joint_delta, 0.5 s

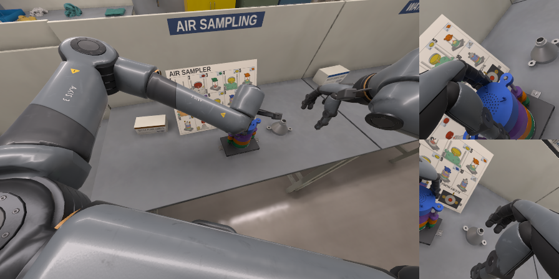R joints 38 103 -30 139 76 -58 52, 503 -244 275, 1 0 -100, 98 18 1, 70, tips 17 3 123, 28 90 124, 6 90 125, -13 40 67. L joints 90 43 -94 117 47 -70 104, 536 -56 160, 1 -5 -100, -100 7 -2, 81, tips 17 3 125, 28 -95 127, 6 -93 125, -14 -42 56. Torso joints 725. Base. Camera 122 14 590, 57 12 -81, 20 -98 0

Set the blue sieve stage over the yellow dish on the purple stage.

R503502503499507497498501t500500500i500500500m500500500r500500500 L488488473487471517519485t500484502i500505501m500513499r500500500 T497 B500500500
